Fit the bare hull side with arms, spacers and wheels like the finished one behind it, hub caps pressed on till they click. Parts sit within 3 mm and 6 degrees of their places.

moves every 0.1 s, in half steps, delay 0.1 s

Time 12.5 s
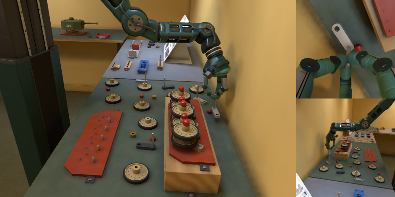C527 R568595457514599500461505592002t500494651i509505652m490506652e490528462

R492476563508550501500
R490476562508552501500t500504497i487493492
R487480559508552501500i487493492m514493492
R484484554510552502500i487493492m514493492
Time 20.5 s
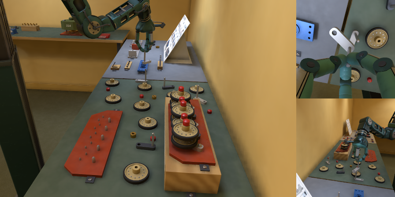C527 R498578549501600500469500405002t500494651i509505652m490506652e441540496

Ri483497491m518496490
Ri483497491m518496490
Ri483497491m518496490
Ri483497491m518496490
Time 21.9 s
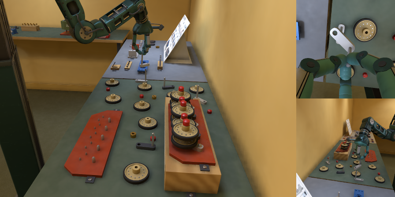C527 R493578533501600500454500411002t500494651i509505652m490506652e431545487

R469500401500528500500i483497491m518496490
R469500401499528502500i483497491m518496490
R469500401497526501500i483497491m518496490
R468500403497526501500i483497491m518496490
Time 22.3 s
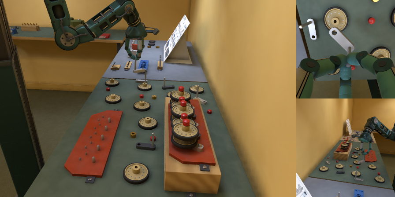C527 R486578511500600500437501423002t500494651i509505652m490506652e418549477

R468500403497528501500i483497491m518496490
R469502401498528499500i483497491m518496490
R470502402498526499500i483497491m518496490
R471500400499528502500i483497491m518496490
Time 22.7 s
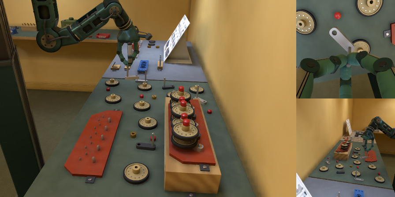C527 R478578489501600500422501438002t500494651i509505652m490506652e405549474

R470500402499528502500i483497491m518496490
R469500401498526499500i483497491m518496490
R469500399498526499500i483497491m518496490
R469500399497528501500i483497491m518496490
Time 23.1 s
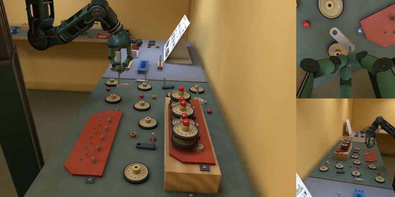C527 R471578467501600501411501455002t500494651i509505652m490506652e399548479

R469502399497528501500i483497491m518496490
R469502399497526501500i483497491m518496490
R472504398497526501500i483497491m518496490
R471512400499526502500i483497491m518496490
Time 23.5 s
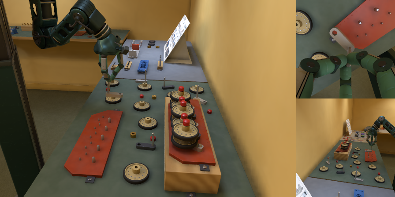C527 R464578445501600500403501475002t500494651i509505652m490506652e403548481

R472528404499526502500i483497491m518496490
R475542407497524501500i483497491m518496490
R476554414497522501500i483497491m518496490
R478554426497520501500i483497491m518496490
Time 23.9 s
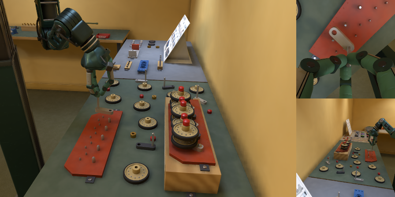C527 R458587426500600501400500494002t500494651i509505652m490506652e408549478

R483542447497514501500i483497491m518496490
R491526467498508499500i483497491m518496490
R497512484498504499500i483497491m518496490
Ri483497491m518496490
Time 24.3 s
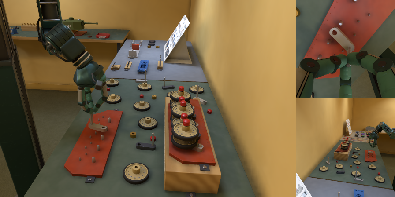C527 R456593417500600500400500501002t500494651i509505652m490506652e410549476

Ri483497491m518496490
Ri483497491m518496490
R500500500500504500500i483497491m518496490
R501500496500514500500i483497491m518496490
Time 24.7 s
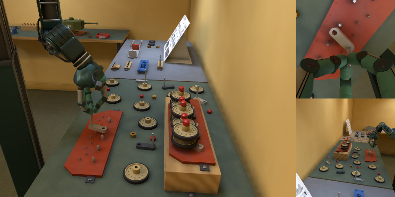C527 R456593417500600500400500502002t500494651i509505652m490506652e410549476

R503500493500522500500i483497491m518496490
R503500491500526500500i483497491m518496490
R503500493500524500500i483497491m518496490
R501504496500514500500i483497491m518496490
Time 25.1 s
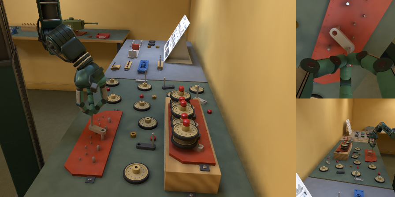C527 R456593416500600500402500520002t500494651i509505652m490506652e409549477

R501508498i483497491m518496490
R498510499i483497491m518496490
R498512499i483497491m518496490
R500512500i483497491m518496490
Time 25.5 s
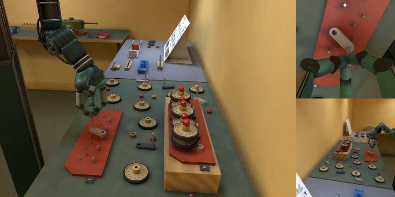C527 R456596415500600500402500522002t500494651i509505652m490506652e409549477

R499512502i483497491m518496490
R497512501i483497491m518496490
R495512502i483497491m518496490
R495512502i483497491m518496490
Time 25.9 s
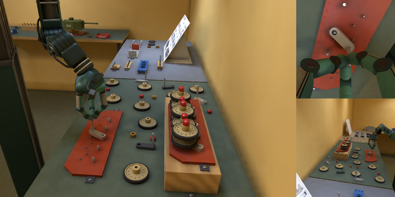C527 R456599416500600500402500522002t500494651i509505652m490506652e409549478

R495512502i483497491m518496490
R493512502i483497491m518496490
R495510502i483497492m518496491
R497506503i483497491m517496491
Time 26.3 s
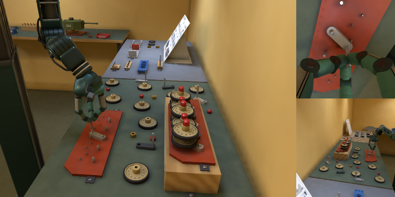C527 R455601416500600500402501522002t500494651i509505652m491505652e408549479

Ri483497491m517496491
Ri483497491m517496491
Ri483497492m517496491
Rt500501500i489497494m512497494
Rt500501500i496499499m504499499
Rt500499500i501500500m499500500
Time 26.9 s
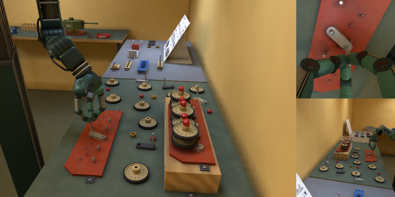C527 R455601416500600500402501522002t500494651i510506652m490506652e408549479

Rt500498500m499501500
Rt500497500i501501500m499501500
Rt500497500i502501500m498501500
Rt500496500i503502500m497502500
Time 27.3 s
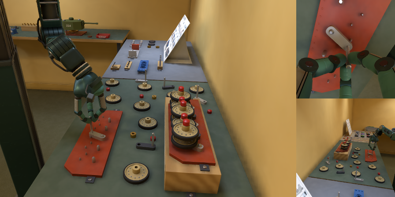C527 R454601416500600500402500522008t500491651i512507652m488507652e408549479

Rm498501499
R500500500m500500499
Rt500497500m501500500
R500498500t500496501m500500501
R500486500
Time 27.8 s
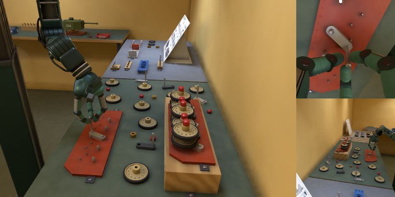C527 R454601416500600500402500522013t500487651i514508652m487508652e408549479

R502468501t500496501i502501500m497501500
R507444505
R519426513500498500500m498501500
R537422527500496500500t500499500
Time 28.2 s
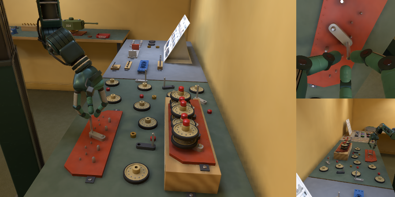C527 R455592417500600500402500522019t500482652i515509652m485509652e409549478

R556430540500492500500
R572452552502490501500
R580474560502490501500
R586490562500488500500
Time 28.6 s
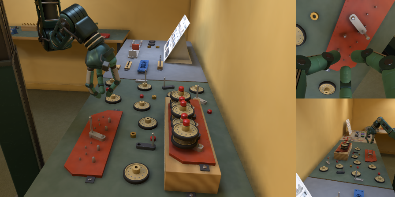C527 R469579427500600500401500516020t500482652i516509652m484509652e411549473

R586498562501488498500
R586500562503488499500
R586502562501488498500
R587502564501488498500
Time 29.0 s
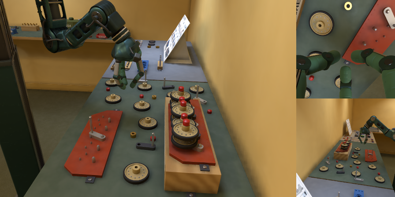C527 R488578440499600500400499506020t500482652i516509652m484509652e419548470

R585500564500488500500
R586500562500488500500
R586500562501490498500
R587500564501490498500
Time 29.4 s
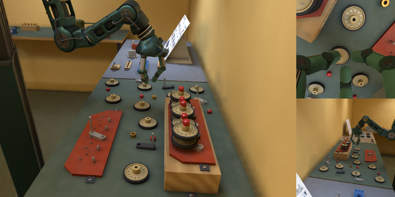C527 R507579454499600499400499497020t500482652i516509652m484509652e433546470

R585500564501488498500
R586498562503488499500
R586498562503488499500
R586500562501488498500
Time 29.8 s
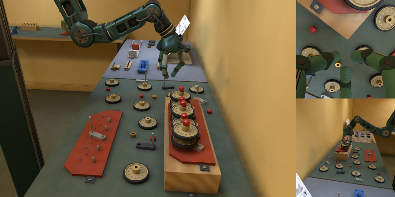C527 R526579468499600500401499489020t500482652i516509652m484509652e448540472

R585500564501488498500
R584500561501488498500
R584500561501488498500
R581498558501488498500
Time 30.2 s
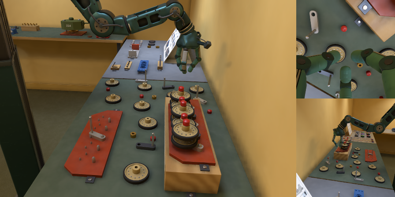C527 R545579482499600500402499480020t500482652i516509652m484509652e465529477

R573498551501490498500
R551500536501494498500
R528500521501496498500
R512500509
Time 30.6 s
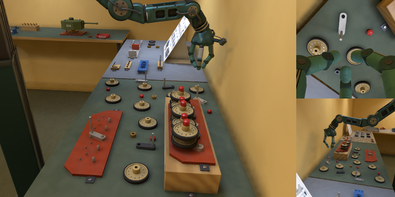C527 R558579492499600500404499473020t500482652i516509652m484509652e477517481

hold
hold
hold
R501500498
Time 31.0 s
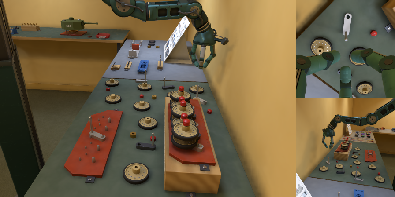C527 R559579493500600500404500473020t500482652i516509652m484509652e477517481

R501500498
R501500498
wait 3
R500506500
R500518500e500518500
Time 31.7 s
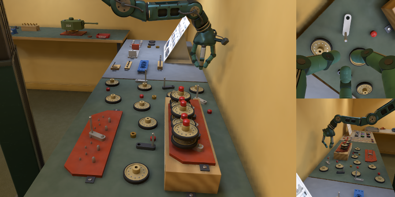C527 R560579492500600500404500473020t500482652i516509652m484509652e477516481

R500534500e500536500
R500546500e500544500
R502550501e500542500
R502546501e500542500
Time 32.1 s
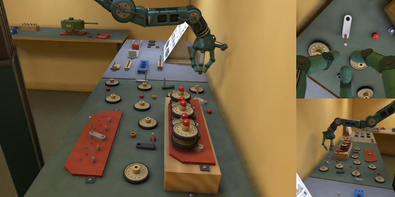C527 R559587492500600500404500473020t500482652i516509652m484509652e477525481

R500544500e500542500
R500538500e498542499
R500526500e497542501
hold
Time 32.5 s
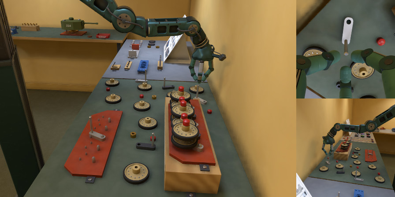C527 R560597492500600500404500473020t500482652i516509652m484509652e477534481

hold
hold
R498502499
hold
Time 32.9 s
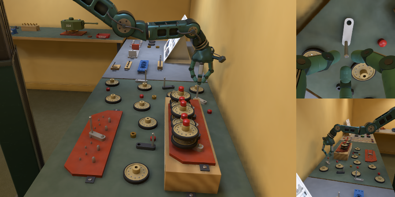C527 R560597492500600500404500473020t500482652i516509652m484509652e477535481

R500506500
R498514499
R498522499
R498528499
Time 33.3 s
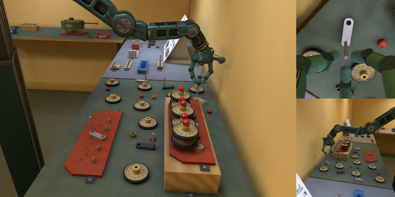C527 R559599492500600500404500473020t500482652i516509652m484509652e477535481

R500528500t500504500i497498500m503498500
R500520500t500505500
R500510500t500505500i496498500m504498500
Rt500505500i496498500m504498500
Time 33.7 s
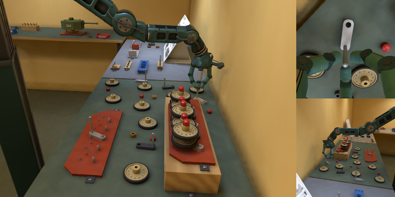C527 R559604492500600500404500473014t500486652i514508652m487508652e478534481

Rt500505500i496498500m504498500
Rt500505500i496498500m504498500
Rt500500499i496498500m500500499
R500502500t500501499i499500499m501499499
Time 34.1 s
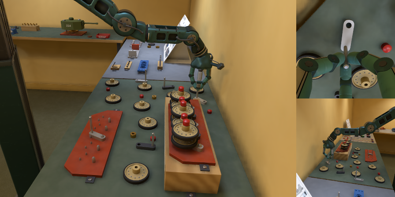C527 R559604492500600500404500473006t500490653i510506653m489506653e478534481

Rt500505498i495497497m507496497
Rt500509496i491495494m511494494
hold
hold
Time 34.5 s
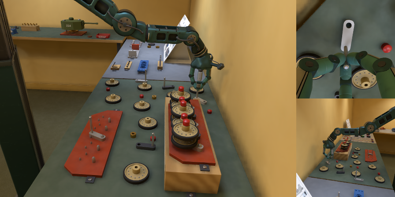C527 R559604492500600500404500473003t500491652i509505652m490506652e478534481

R500498500
R500486500m509494495e499488502
R500470500e499470502
R500456500e499460502
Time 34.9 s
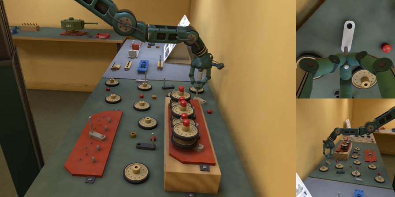C527 R559602492500600500404500473003t500491652i509505652m491505652e478531481

R497450501e497462501
R497450501e497462501
R500456500e500458500
R500460500t500509496i489494494m511493494e500458500
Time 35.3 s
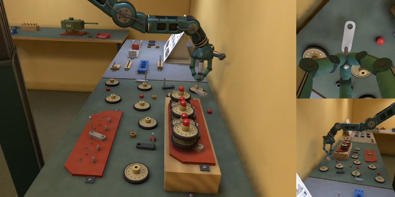C527 R559591492500600500404500473003t500491652i509505652m491505652e478522481

R500466500t500510495i488493493m513492493e502456501
R500480500i487493492m513492492e504464501
Rm513492492
Rm513492492
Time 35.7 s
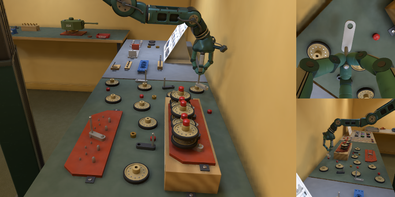C527 R559586492500600500404500473003t500492652i509505652m491505652e478515481

hold
hold
R498496499
R491486495500498500500
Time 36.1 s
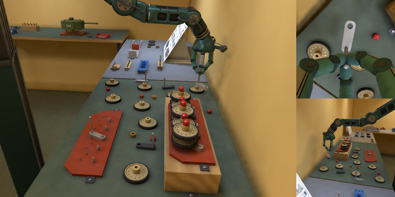C527 R559586492500600500404500473003t500492652i509505652m491505652e478516481

R479476488500494500500
R455472479500490500500
R433472469500484500500
R418480461500480500500
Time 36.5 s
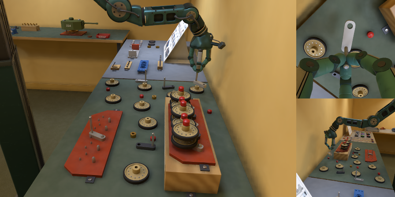C527 R552581489500600500406500467003t500492652i509505652m491505652e468527478

R410492456499480502500
R406500454499480502500
R406502454499480502500
R408500455499480502500
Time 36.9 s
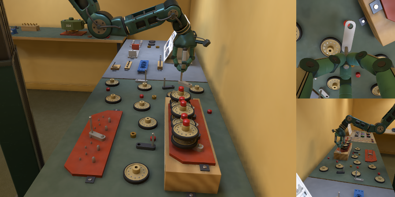C527 R532579480501600500412501453003t500492652i509505652m491505652e450539473

R406500454499482502500
R406502454499482502500
R408502455499484502500
R409500453499486502500
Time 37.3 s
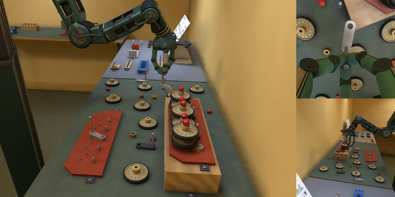C527 R512579470501600499419500441003t500492652i509505652m491505652e434545470

R407500453501488503500
R406502454501488503500
R408502455499490502500
R408504455
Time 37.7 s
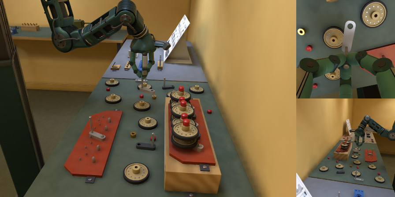C527 R491579460501600500425500434003t500492652i509505652m491505652e420548471

R408512455499498502500
R412526456
R416540456499502502500
R423552461499506502500
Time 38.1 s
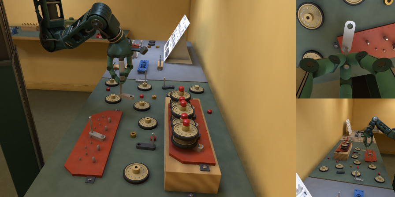C527 R471583450501600500426500433003t500492652i509505652m491505652e408549477

R430556465499508502500
R446544473499506502500
R466528483499504502500
R484514492
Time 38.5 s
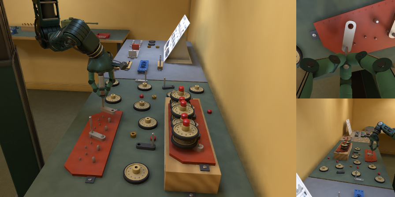C527 R458593443500600500423500436003t500492652i509505652m491505652e404548483

Rt500507496i492495495m509494495
Ri492495495m509494495
Ri492495495m509494495
Ri492495495m509494495
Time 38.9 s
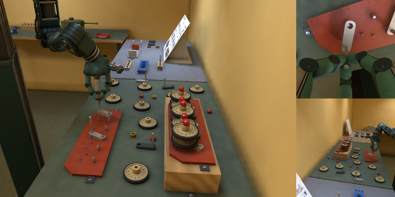C527 R456594443500600500423500437003t500491652i509505652m491505652e404548484

hold
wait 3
R497504503
R493508506500498500500
R496510505
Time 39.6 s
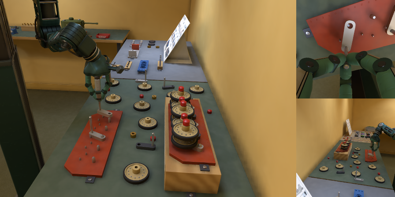C527 R456595443500600500423500437003t500491652i509505652m491505652e403548484

R499508502
R500510500
R500514500
R500514500
